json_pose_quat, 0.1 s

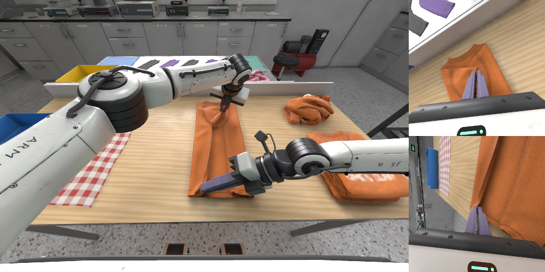R 297 -6 27, -1 77 -63, 0 -63 -77, 4. L 654 -89 39, 48 1 -88, -30 -94 -17, 5. Base. Head 0 49. Camera 148 0 426, 66 0 -75, 0 -100 0
{"right": {"position": [0.297, -0.006, 0.027], "rotation": [0.428, -0.904, -0.001, 0.004], "gripper": 0.004}, "left": {"position": [0.654, -0.089, 0.039], "rotation": [0.047, -0.954, 0.169, -0.245], "gripper": 0.005}, "base": [0.000, 0.000, 0.000], "head": [-0.001, 0.851]}

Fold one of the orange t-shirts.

{"right": {"position": [0.297, -0.008, 0.024], "rotation": [0.438, -0.899, -0.001, 0.003], "gripper": 0.005}, "left": {"position": [0.655, -0.093, 0.030], "rotation": [0.049, -0.949, 0.182, -0.253], "gripper": 0.006}, "head": [0.001, 0.851]}
